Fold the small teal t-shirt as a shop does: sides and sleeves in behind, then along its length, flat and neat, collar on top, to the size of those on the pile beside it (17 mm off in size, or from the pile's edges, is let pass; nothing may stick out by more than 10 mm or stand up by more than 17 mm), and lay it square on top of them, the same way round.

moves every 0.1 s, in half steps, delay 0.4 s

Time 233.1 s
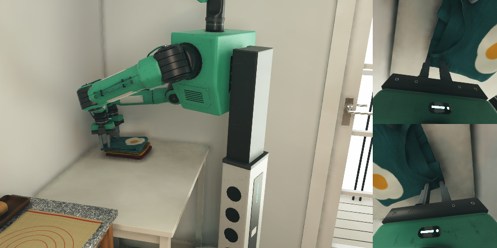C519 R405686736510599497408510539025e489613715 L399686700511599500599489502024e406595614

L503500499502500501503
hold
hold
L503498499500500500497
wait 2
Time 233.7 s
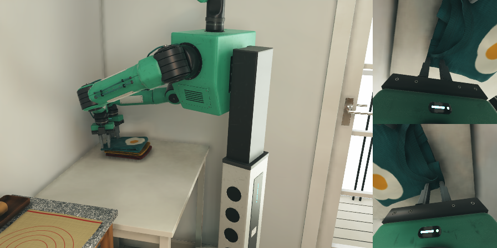C519 R405687736510599497408510539025e488613715 L399686700511599501599489502027e406596614

hold
R504500497 L501500498
L501502498
L501502498499500502503
R503500499
L503498499500500500500
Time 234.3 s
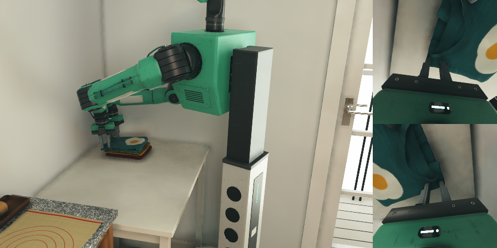C519 R405687736510599497408510539025e488613715 L399686700511599501599489502024e406596614

L503500499500500500497
hold
hold
hold
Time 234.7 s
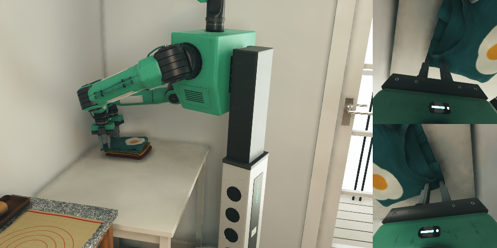C519 R405687736510599497408510539025e488613715 L399686700510599501599490502027e406596614

hold
L501502498
L501502498500500500503
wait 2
L503500499500500500497
hold
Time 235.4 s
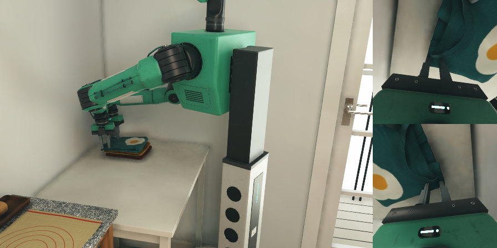C519 R405687736510599497408510539025e488613715 L399686700510599500599490502025e406596614

hold
hold
hold
hold
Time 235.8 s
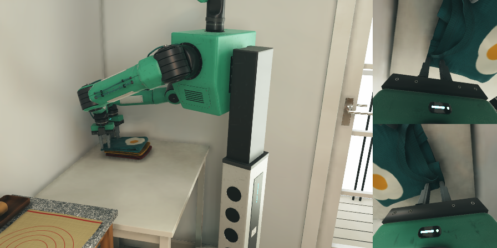C519 R405687736510599497408510539025e488613715 L399686700511599500599489502024e406596614

R504500500499500502496 L503500499500500500497
R504498500499500502490 L503498499500500500493
R505498498500500500496
R503498499500500500503
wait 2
R504500497500500500495 L501500498500500500497
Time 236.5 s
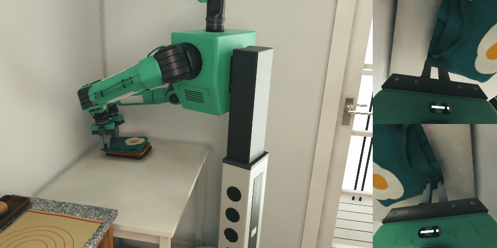C519 R405686736509599496408510538016e489614715 L400686700511599500599489502017e406596614

hold
R504498497 L503500499
hold
hold
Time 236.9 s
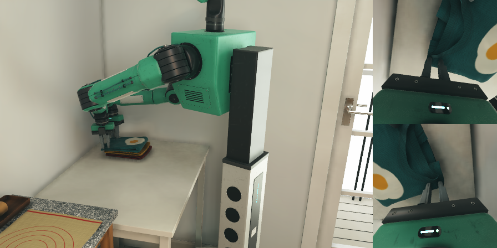C519 R405687736509599496408510538019e489613715 L399686700511599500599489502015e406596614

R503498499500500500497 L503498499499500502496
hold
R505498498
hold
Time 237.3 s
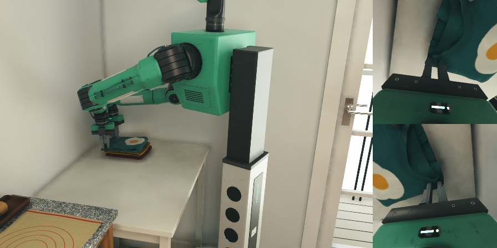C519 R406687736510599496408511538014e489614715 L399686700511599500599489502015e406596614

hold
hold
L504500497
hold
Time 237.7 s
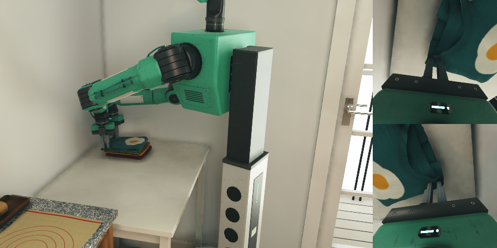C519 R406686736510599496408511538012e489614715 L399686700510599500599490502011e406596615

L503498499
R503494499 L503494499
R503488499502500501505 L503488499500500500506
R505482498501500503500 L503484499
R508482497502500505511 L507482499502500501507
R508486497504500506500 L512488499501500503500e497488501
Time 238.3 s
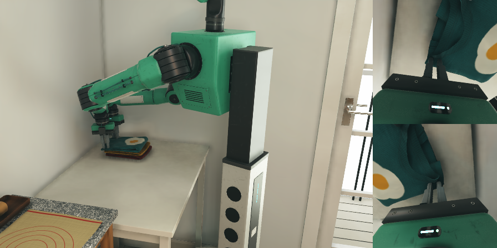C519 R406686736510599496408511538012e489614715 L400686700510599500599490502011e406596614

R509496496504500506500 L512496499
R505504498 L507504499
R503512499 L503510499
R501510498 L500510500
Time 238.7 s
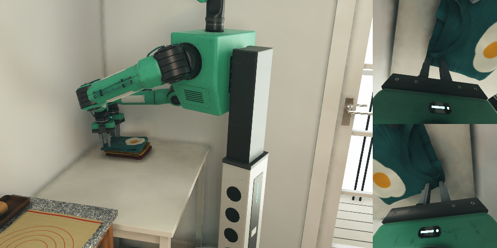C519 R406684736507600497408508539023e493617716 L400683700510599500599490502024e404594613

R504508497 L501508498
hold
L503500499
hold
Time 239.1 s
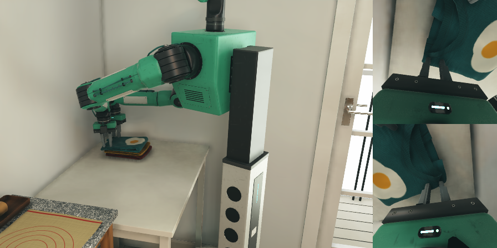C519 R407685736505600498408505539023e494618716 L401685700509600500600491502024e405594614

hold
R501500498
L503500499
R503500499
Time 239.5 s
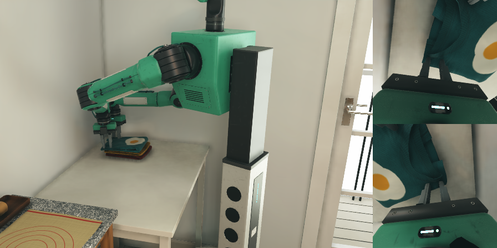C519 R407686735505600498408506539023e495619716 L401686700509600500600491502024e405595614

R503500499499500502500 L501500498
L501500498
hold
hold
L503502499
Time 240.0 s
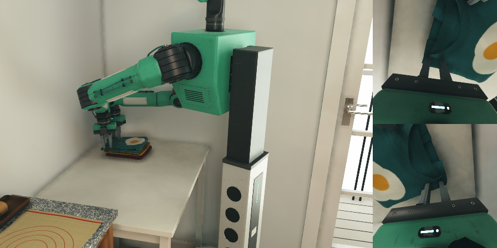C519 R407686736505600498408506539023e494619716 L401686700509600500600491502024e405595614

R503500499
R503502499
hold
hold
hold
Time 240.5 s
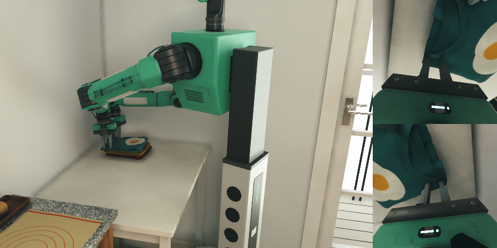C519 R407686736505600498408505539023e495619716 L401686700509600500600491502024e406595614

R503502499
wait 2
R504502497500500500496 L503500499501500503495
R505500498502500501490 L505500498501500507490
R506500496504500506500 L505500498500500509500
R507500499505500512500 L505500498499500511497
R507500499507500517500 L507498499499500515500
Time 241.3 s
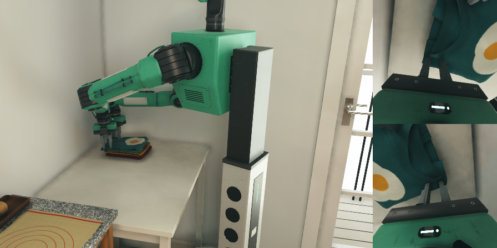C519 R407687736505600498408505539023e494619716 L401686700509600500600491502023e406595614

R508500497506500519500 L505498498499500520500
R506500496505500512500 L505498498500500513500
hold
L501502498
